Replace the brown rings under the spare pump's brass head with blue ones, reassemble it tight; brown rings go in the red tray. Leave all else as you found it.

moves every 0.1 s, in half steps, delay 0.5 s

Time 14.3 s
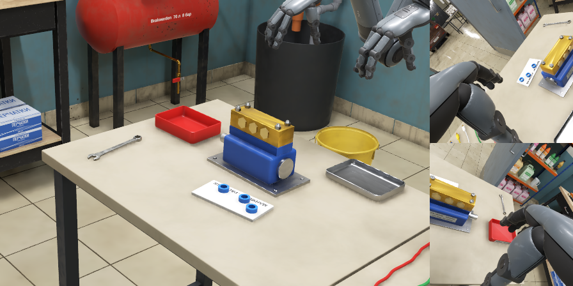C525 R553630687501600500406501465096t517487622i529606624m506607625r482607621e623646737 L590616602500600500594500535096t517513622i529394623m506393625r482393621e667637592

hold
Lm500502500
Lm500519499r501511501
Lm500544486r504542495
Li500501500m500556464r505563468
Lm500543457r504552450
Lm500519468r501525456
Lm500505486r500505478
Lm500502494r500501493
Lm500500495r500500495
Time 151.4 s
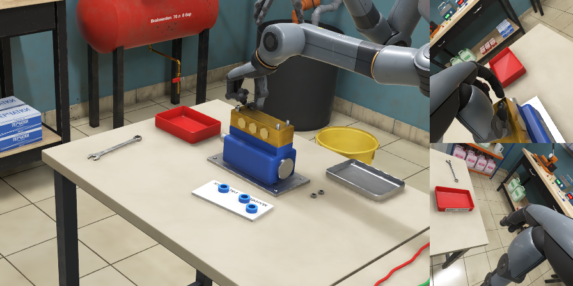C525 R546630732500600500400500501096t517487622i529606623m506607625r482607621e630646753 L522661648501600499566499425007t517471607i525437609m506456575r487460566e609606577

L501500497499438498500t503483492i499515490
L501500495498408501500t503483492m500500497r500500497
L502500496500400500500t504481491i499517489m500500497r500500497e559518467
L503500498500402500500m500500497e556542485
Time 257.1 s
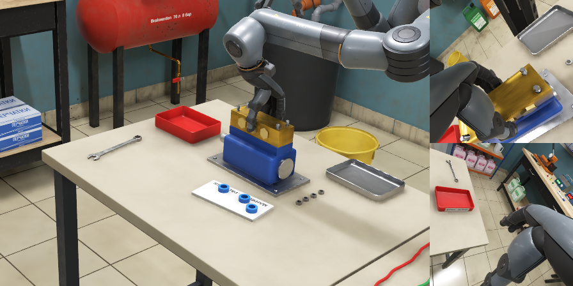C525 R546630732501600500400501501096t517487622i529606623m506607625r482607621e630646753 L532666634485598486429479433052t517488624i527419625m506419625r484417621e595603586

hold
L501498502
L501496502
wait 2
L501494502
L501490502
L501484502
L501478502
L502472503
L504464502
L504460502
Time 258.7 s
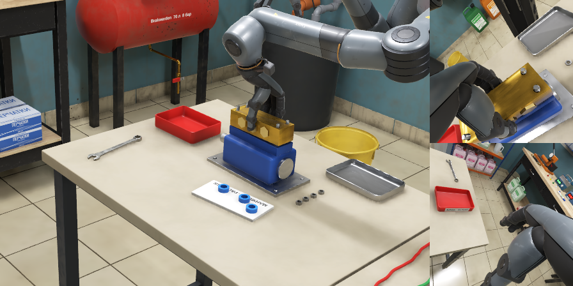C525 R546631732501600500400501501096t517487622i529606623m506607625r482607621e630646753 L531665634485598486429479433050t517486624i527419625m506419625r484417621e596603586

L504456502
L504458502
L504462502
L504468502
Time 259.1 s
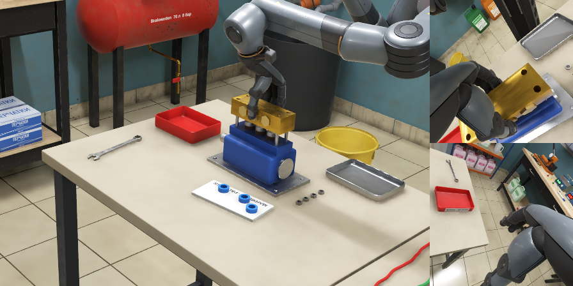C525 R546630732501600500400501501096t517487622i529606623m506607625r482607621e630646753 L531657634485598486429479433050t517486624i527419625m506419625r484417621e595600585

L504474502
L504480502
hold
hold
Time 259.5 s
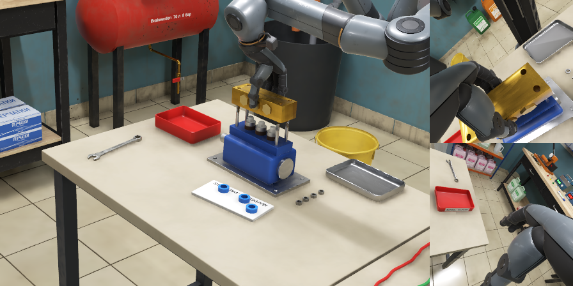C525 R546630732501600500400501501096t517487622i529606623m506607625r482607621e630646753 L531650634485598486429479433050t517486624i527419625m506419625r484417621e595598584

hold
hold
hold
L507488503
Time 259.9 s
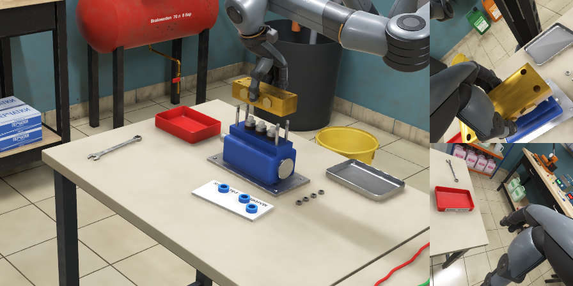C525 R546630732501600500400501501096t517487622i529606623m506607625r482607621e630646753 L531647634485598486429479433050t517486624i527419625m506419625r484417621e595597584

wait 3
L517486520
L531486540
L546486561
L553486573499500503500e503506501
L559488579501502502500e500508504
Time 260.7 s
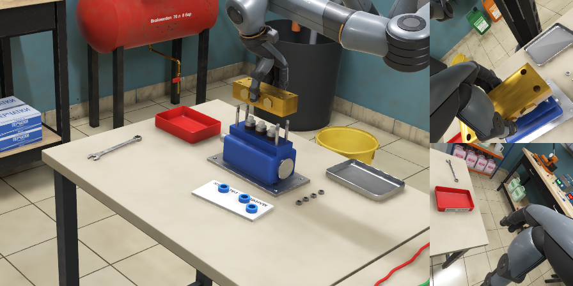C525 R546630732501600500400501501096t517487622i529606623m506607625r482607621e630646753 L532647634485598486429479433050t517486624i527419625m506419625r484417621e595597583

L557490575501502502500e496510509
L553500573e496516512
L550516568e496522516
L541542552e500528516
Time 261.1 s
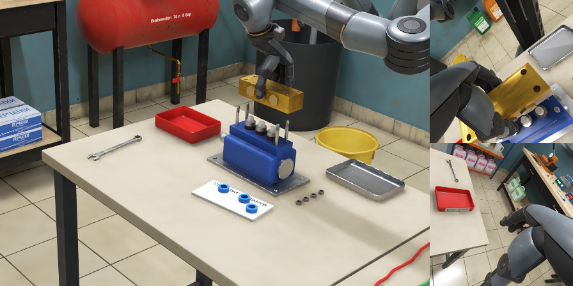C525 R546630731501600500400501501096t517487622i529606623m506607625r482607621e630646753 L537647641485598486429479433050t517486624i527419625m506420625r484417621e595598583

L528564535501502502500e506530513
L515576517e509532511
L506578506e510530513
L503578501e510528513
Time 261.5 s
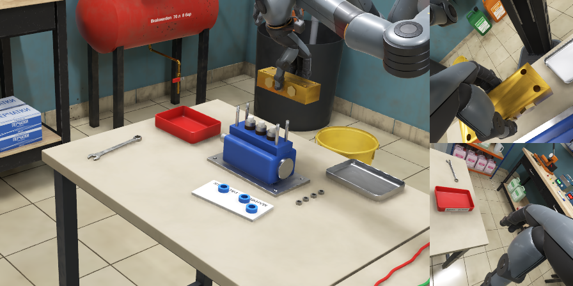C525 R546630732501600500400501501096t517487622i529606623m506607625r482607621e630646753 L548648657483598486428478434050t517486624i527419625m506419625r484417621e595601585

L503576501e510526513
L505562501e507522512
L504544502e505516509
L504524502e501510506
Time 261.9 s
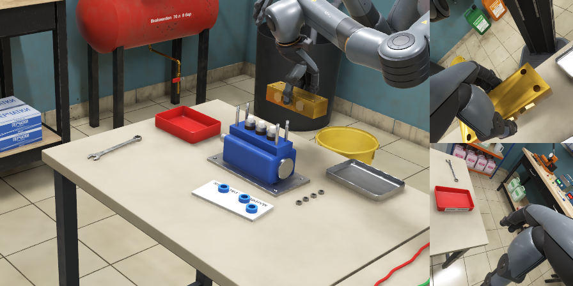C525 R546630732501600500400501501096t517487622i529606623m506607625r482607621e630646753 L554663665483597486428478434050t517486624i527419625m506419625r484417621e596608589

L503510501e502504503
hold
hold
hold
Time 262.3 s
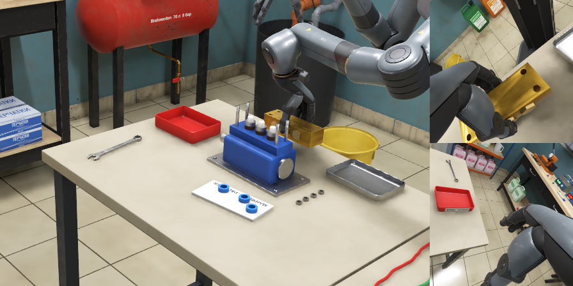C525 R546630732501600500400501501096t517487622i529606623m506607625r482607621e630646753 L554682665483598486428478434050t517486624i527419625m506419625r484417621e598614592

L504490502
L503494501
L503496501
L503496501
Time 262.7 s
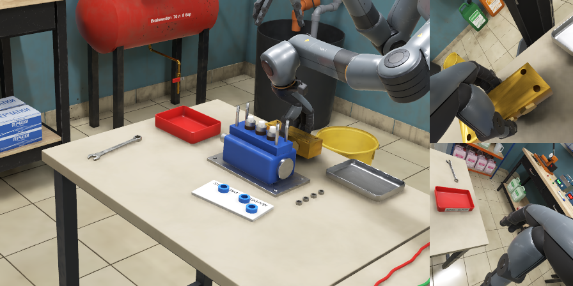C525 R546630732501600500400501501096t517487622i529606623m506607625r482607621e630646753 L554687665483597486428478434050t517486624i527419625m506419625r484417621e599616594

L504496502
L504498502
L504498502
L503496501
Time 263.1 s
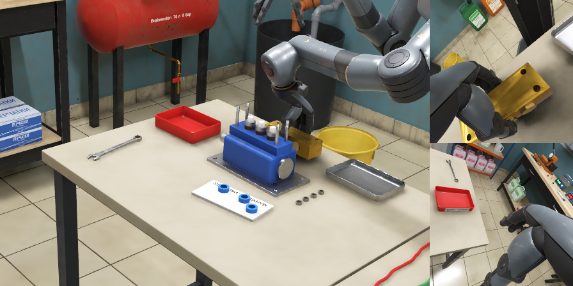C525 R546630732501600500400501501096t517487622i529606623m506607625r482607621e630646753 L554688665483597486428478434050t517486624i527419625m506419625r484417621e599617594

L503496501
L503498501
L503502501500498500500
L503506501
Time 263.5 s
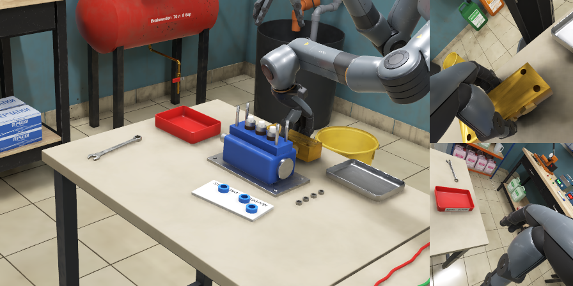C525 R546630732501600500400501501096t517487622i529606623m506607625r482607621e630646753 L554690665483597486428478434050t517486624i527419625m506419625r484417621e599617594

L501488502
hold
L501490502499502503500
hold
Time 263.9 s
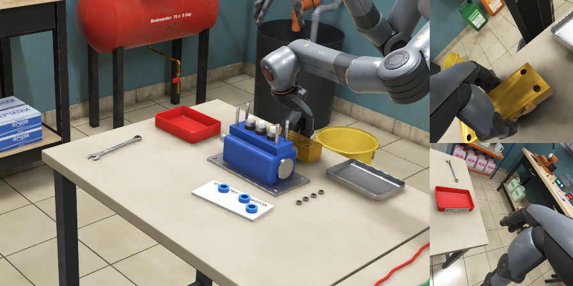C525 R546630732501600500400501501096t517487622i529606623m506607625r482607621e630646753 L554691665483598486428478434050t517486624i527420625m506420625r484417621e599618595

hold
hold
L500500500t501483498i499510499m500506499r500502500
Lt500499500i500501500m500501500r500501500
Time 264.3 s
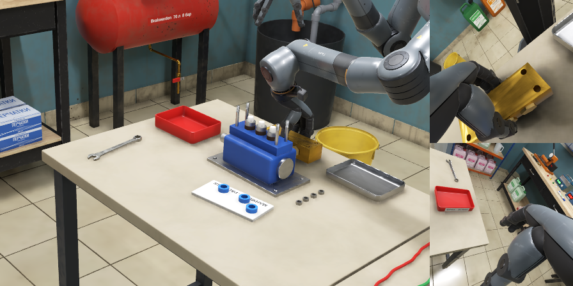C525 R546631732501600500400501501096t517487622i529606623m506607625r482607621e630646753 L554691665484598486428479434050t517487624i527420625m506420625r484417621e599618595

Lt500501500i500499500m500499500r500499500
L502498499498498501500t500501500i500498500m500498500r500498500
Li500497500m500497500r500497500
L502500499t500501500i500497500m500497500r500497500
Lt500508499i501491500m500491499r499492500
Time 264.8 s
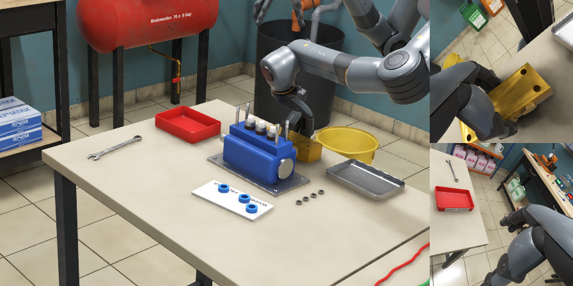C525 R546630732501600500400501501096t517487622i529606623m506607625r482607621e630646753 L554691665483598487428479434051t517487624i527420625m506420625r484417621e599618595

Lt500509499i501488500m500489499r499492500
Lt500506500i501488500m500489499r500495500
Li501490499m500497500r500500499
L502496499t500499500m500502500r500502500
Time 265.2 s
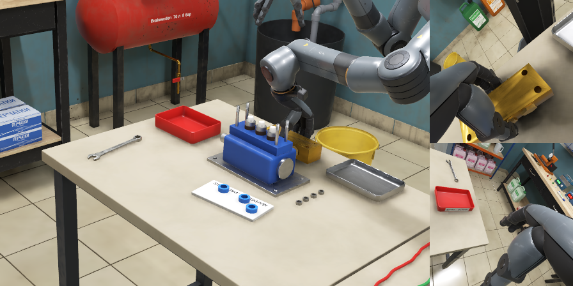C525 R546630732501600500400501501096t517487622i529606623m506607625r482607621e630646753 L554691665483598486428478434056t517490624i527417625m506418625r484415621e599618595

L502480499m500504500r500502500
L500458500i500502500m500503500r500501500
L500442500i499507500
L500442500
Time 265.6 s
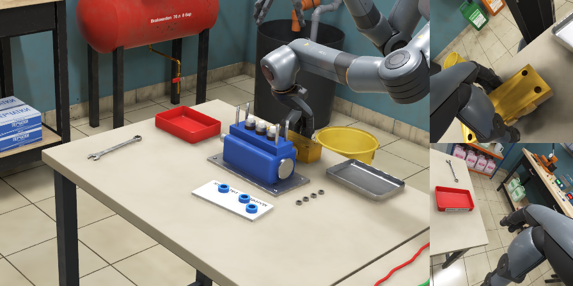C525 R547630732500600500400500501096t517487622i529606623m506607625r482607621e630646753 L554690665483598486428478434073t517497623i528409625m506407624r483408621e599617595

L500452500i500505500
L500470500
L500488500
hold
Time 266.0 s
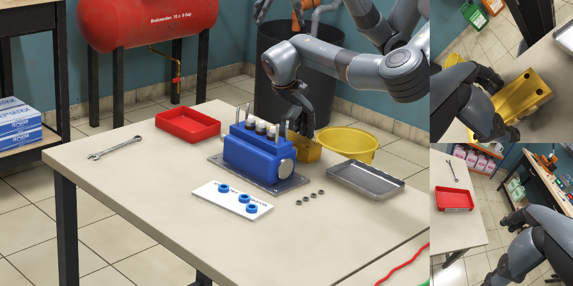C525 R546630732501600500400501501096t517487622i529606623m506607625r482607621e630646753 L554686665483598486428478434074t517496623i528403624m506409624r484410621e599616593

hold
hold
hold
L497500499
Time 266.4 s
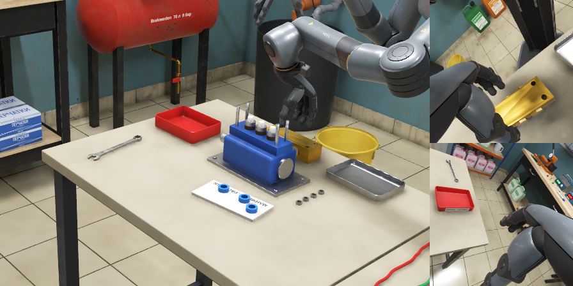C525 R546630732501600500400501501096t517487622i529606623m506607625r482607621e630646753 L554676665483598486428478434070t517496623i528410624m506410624r484410621e598613591

hold
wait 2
Li500499501m500501500
Lt499504501i500495501m500512498r501507499
Lt500510500i501490500m500531484r502525491
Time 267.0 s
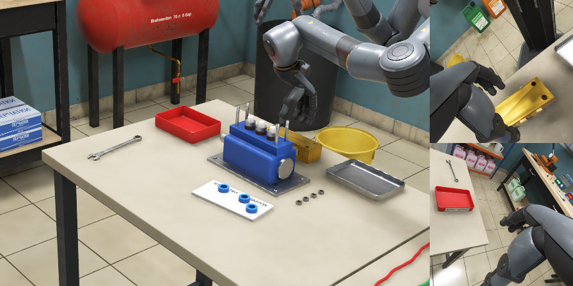C525 R546630732501600500400501501096t517487622i529606623m506607625r482607621e630646753 L554675665483598486428478434070t517496623i528410624m506410624r484410621e598613591

Lt500514499i501488499m500543462r503544471
Lt500512498i501490499m500532456r503540455
Lr501523457
Lm500503486r500507474
Lm500501495
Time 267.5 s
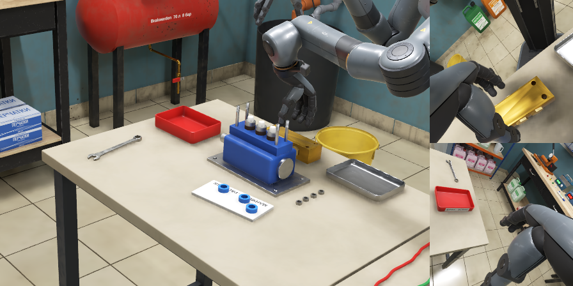C525 R546630732501600500400501501096t517487622i529606623m506607625r482607621e630646753 L554675665483598486428478434070t517499624i528407625m506417623r484414620e598613591

Lr500500496
L500498500t500492501i499506501
L500478496t500486502i499511501r500500499
L494454487503498501500t500484498i499514499
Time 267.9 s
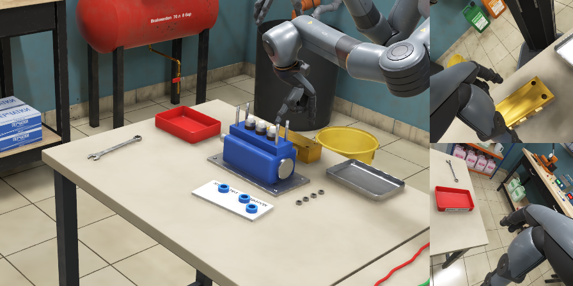C525 R546630732501600500400501501096t517487622i529606623m506607625r482607621e630646753 L554675665483598486428478434070t517512622i529395624m506456578r487459573e598613591

L481444458507492500500t500486493i499512496
L466446427512486497500t500488487i499512489
L460448410516484495500t500488487i499513486
L457450405517484494500t500489491i499511489
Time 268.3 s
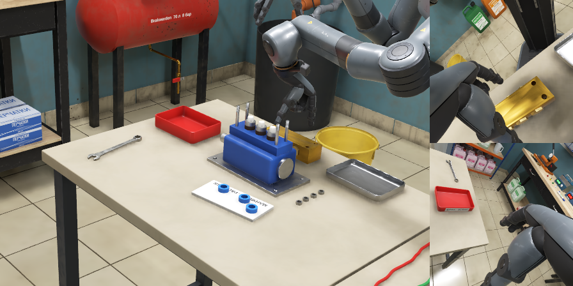C525 R546630732501600500400501501096t517487622i529606623m506607625r482607621e630646753 L554675665483598486428478434068t517511622i529397624m506456575r487459567e598613591

L455464403519482496500t500491495i499510494
L455478403519482496500t501496498i500503498m500500499
L463500419515486498500t500499499i500502499m500499500
L473518444511490498500t501499500i500503499m500500499
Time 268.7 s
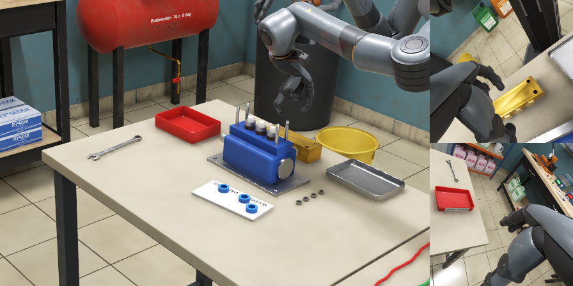C525 R547630732501600500400501501096t517487622i529606623m506607625r482607621e630646753 L549663654485598492433484427036t517489614i527417618m506456575r487460567e600607584

L485528472504494500500t500493498i499509497m500500498r500500498
L495526491t500500501i500501500m500500501r500500501
L500514500t500498500i500501500m500500501r500500501
Lt500502501i500496502r500500501
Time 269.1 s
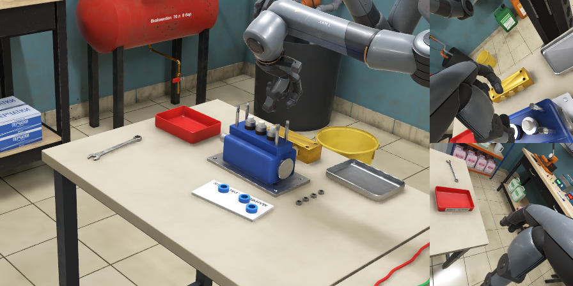C525 R546630732501600500400501501096t517487622i529606623m506607625r482607621e630646753 L539656634488599504443496418021t517480607i526427609m506456574r487460567e606602576

hold
hold
L500524500500498500500
L500544500
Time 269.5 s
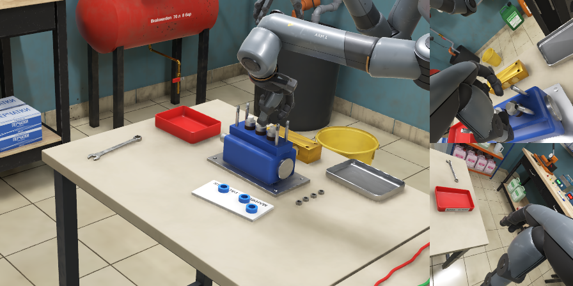C525 R546630732501600500400501501096t517487622i529606623m506607625r482607621e630646753 L537661628488599507446499416016t517477607i526432608m506456574r487460566e608603576

L500538500e499508505
L500520500
hold
hold
L500500500t500497500i500503500
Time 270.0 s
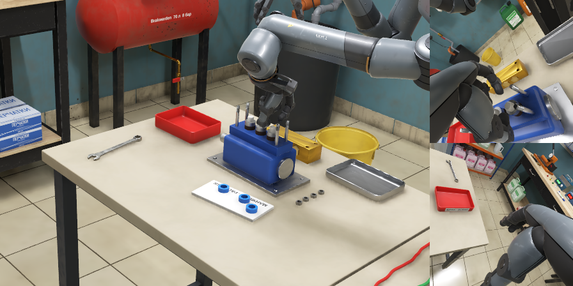C525 R546630732501600500400501501096t517487622i529606623m506607625r482607621e630646753 L537663628488599507446499416019t517478607i526429609m506456575r487460567e608604577

Lt500495500i500505500
L500500500
Li500505500
Li500505500
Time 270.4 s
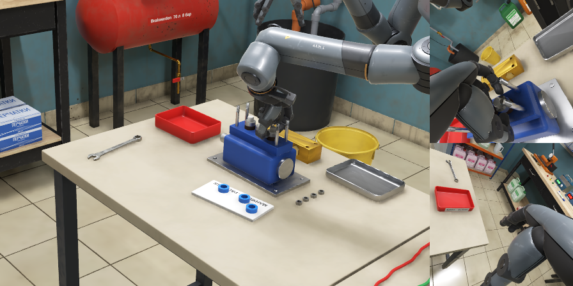C525 R546630732501600500400501501096t517487622i529606623m506607625r482607621e630646753 L536669628488599507447499416019t517478607i526429609m506456575r487460567e607605578

Lt500503500i500501500
Lt500500499i500502499m500500499r500500499
Lt501497499i500503498m500500497r500500497
hold
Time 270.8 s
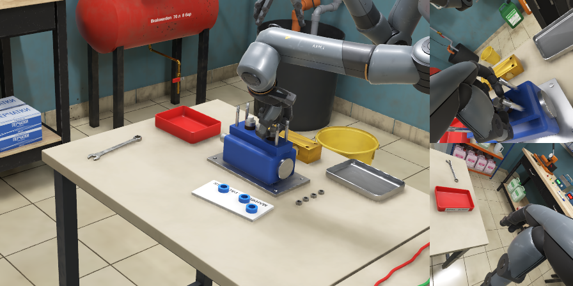C525 R546630732501600500400501501096t517487622i529606623m506607625r482607621e630646753 L536669628488599507447499416013t517474608i526433609m506456575r487460567e607605578

Lt500496499i499505498m500500497r500500497
Lt500496499m500500497r500500497
Lm500500497r500500497
Lm500500497r500500497
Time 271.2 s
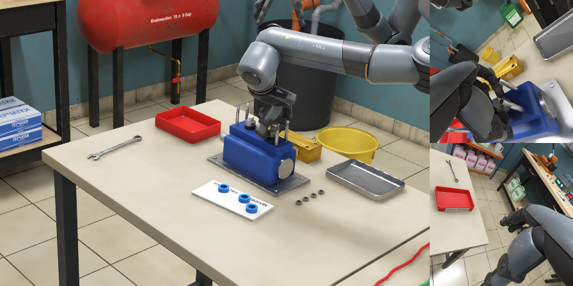C525 R546630732501600500400501501096t517487622i529606623m506607625r482607621e630646753 L537669628488599507447499416013t517475608i526435609m506456575r487460567e607605578

Lm500500497r500500497
L500496500m500500497
L500492500m500500497r500499497
L500486500
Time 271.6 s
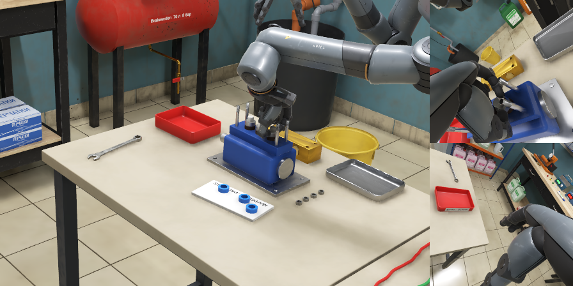C525 R546630732501600500400501501096t517487622i529606623m506607625r482607621e630646753 L537669628488599507447499416010t517473607i525437609m506456571r487460563e607605578

L500482500m500500497
L500478500m500499498r500499499
L500474500
L501460502
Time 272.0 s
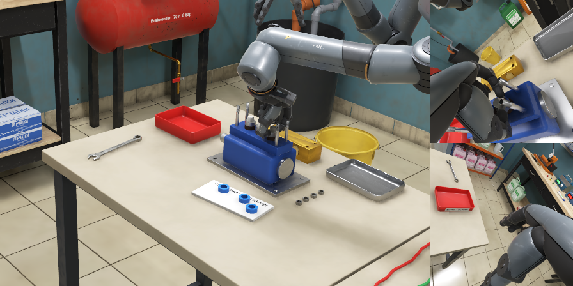C525 R546630732501600500400501501096t517487622i529606623m506607625r482607621e630646753 L537669628488599507447499415010t517473608i525437609m506456567r487460559e608605578

L504448507
L516452537
L530468569
L538500587
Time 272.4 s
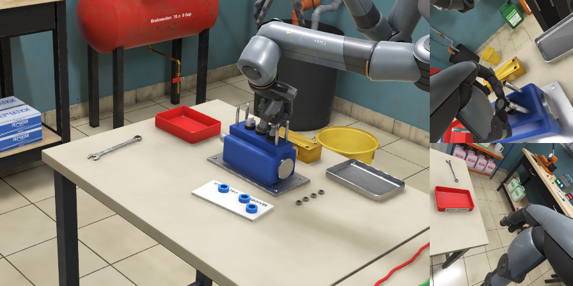C525 R546630732501600500400501501096t517487622i529606623m506607625r482607621e630646753 L537665628488599507447499415010t517473608i525437609m506456564r487458557e608604577

L539530591
L535554584e495530519
L531570575
L530576569
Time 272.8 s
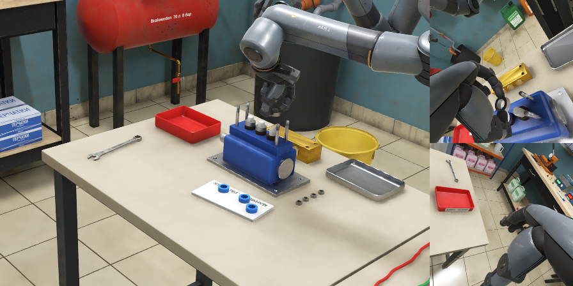C525 R546630732501600500400501501096t517487622i529606623m506607625r482607621e630646753 L538655632488599507447499415010t517473608i525437609m506455563r487458557e608601575

L529576564500498500500
L523568549
L517556536
L509540518
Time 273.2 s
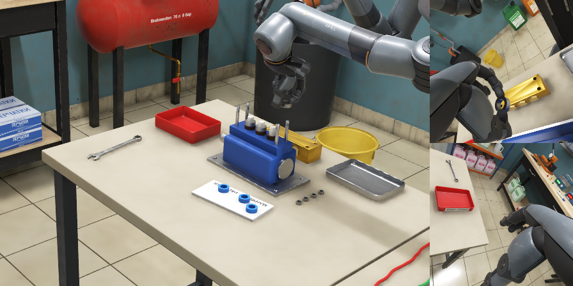C525 R546630732501600500400501501096t517487622i529606623m506607625r482607621e630646753 L546660650488599506447499415010t517473608i525437609m506455563r487458557e607606578

L503526505
L500512500
hold
hold
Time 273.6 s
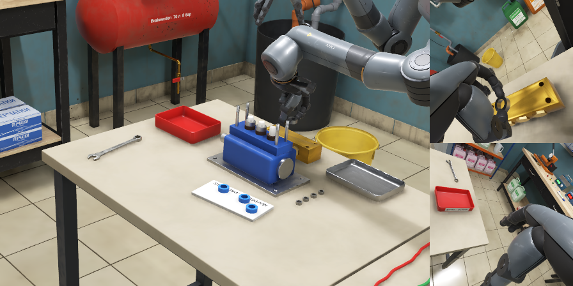C525 R546630732501600500400501501096t517487622i529606623m506607625r482607621e630646753 L552677664488599506447499415010t517473608i525437609m506455563r487458557e607615584

L500500500
L500502500
L500510500
L500518500
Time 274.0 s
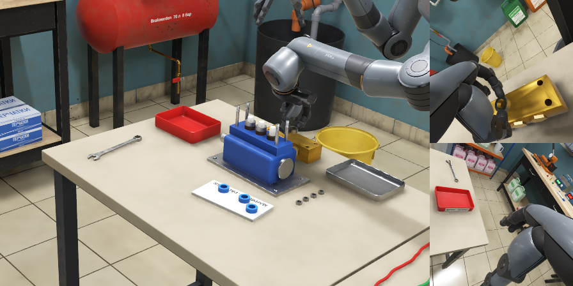C525 R546630732501600500400501501096t517487622i529606623m506607625r482607621e630646753 L553683666488599506447499415010t517473608i525437609m506455563r487458557e607617587

L500516500
L500508500i499504499r500499500
Lt501499500i500501500r500499500
Lt500501500i500499500r500501500
Lt500502500i500499500r500501500
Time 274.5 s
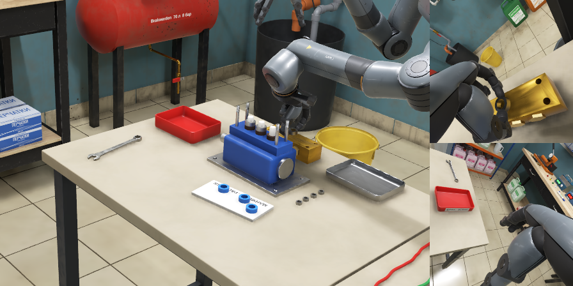C525 R546630732501600500400501501096t517487622i529606623m506607625r482607621e630646753 L553685666488599506447499415010t517473608i525437609m506455563r487458557e607618587

Lt500502500i500498499
Lt500503500i500498500
Lt500505500i500494500m500500502r500500502
Lt500503500m500501505r500501505
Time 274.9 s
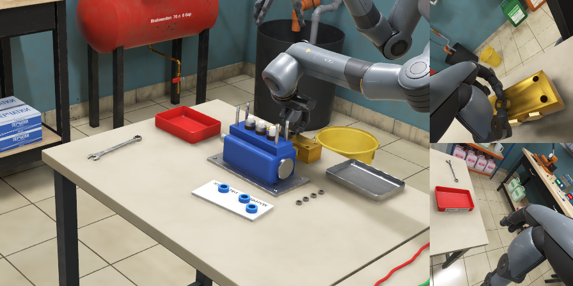C525 R546630732501600500400501501096t517487622i529606623m506607625r482607621e630646753 L553686666488599506447499415011t517473608i525436609m506455563r486457557e607619588

Lm500500506r500502506
Lm500500506r500502506
Lm500500506r500500505
Lm500501505
